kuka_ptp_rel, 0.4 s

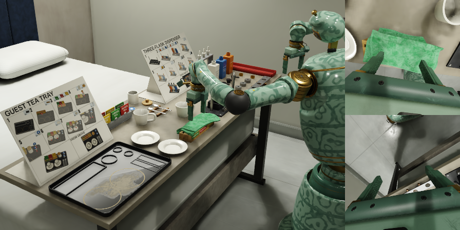R joints 133 38 -96 119 -103 108 -135, 452 -134 155, 0 0 -100, 0 100 0, 110. L joints -51 88 76 106 132 -120 73, 435 515 81, 0 1 -100, 31 -95 -1, 90. Torso joints 157. Base. Camera -886 1597 903, 73 -52 -44, -58 -81 0

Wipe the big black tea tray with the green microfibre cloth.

L: PTP_REL {A1 -0.32, A2 0.10, A3 -0.77, A4 0.03, A5 -0.91, A6 1.20, A7 -0.56}
